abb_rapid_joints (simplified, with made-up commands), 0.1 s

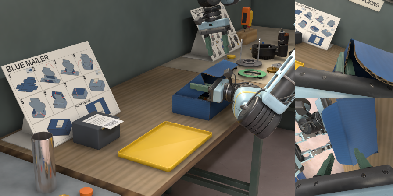R joints 125 2 -113 69 127 -81 -31, 486 21 1007, -26 4 -96, 97 -1 -26, 57. L joints 46 33 -71 109 -58 -75 100, 518 158 902, 99 11 4, 11 -99 11, 2. Torso joints 458. Base. Camera -187 1601 1436, 50 -79 -34, -85 -53 0
T_ROB_R: MoveAbsJ [125.2,2.4,-112.6,69.3,127.1,-81.2,-31.0], v10, fine, tool0;
T_ROB_R: g_MoveTo 57.4;
T_ROB_L: MoveAbsJ [45.8,33.2,-70.7,109.4,-57.9,-74.9,99.8], v10, fine, tool0;
T_ROB_L: g_MoveTo 2.4;
Set_torso [458.3];
Set_base [0.0,0.0,0.0];

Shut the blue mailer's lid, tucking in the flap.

T_ROB_R: MoveAbsJ [121.4,-4.7,-113.6,60.7,127.5,-84.1,-34.3], v400, fine, tool0;
T_ROB_L: MoveAbsJ [45.9,33.3,-70.6,109.6,-57.3,-74.9,99.5], v40, fine, tool0;
T_ROB_L: g_MoveTo 0.0;
Set_torso [457.2];
